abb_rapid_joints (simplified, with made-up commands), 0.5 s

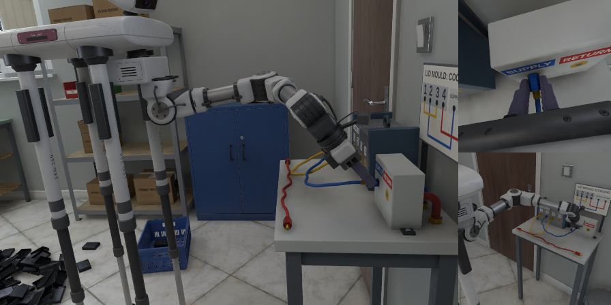R joints -10 98 97 85 119 77 -83, 866 -300 73, 62 2 -78, 4 -100 0, 18. Torso joints 600. Base. Camera 720 -1110 380, -22 94 -27, 98 20 -8
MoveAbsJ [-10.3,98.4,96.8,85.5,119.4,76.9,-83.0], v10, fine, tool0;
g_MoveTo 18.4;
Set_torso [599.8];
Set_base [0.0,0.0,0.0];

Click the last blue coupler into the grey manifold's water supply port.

MoveAbsJ [-10.7,98.5,97.0,86.6,120.9,76.6,-84.2], v10, fine, tool0;
g_MoveTo 0.3;
Set_base [0.6,-0.1,0.0];
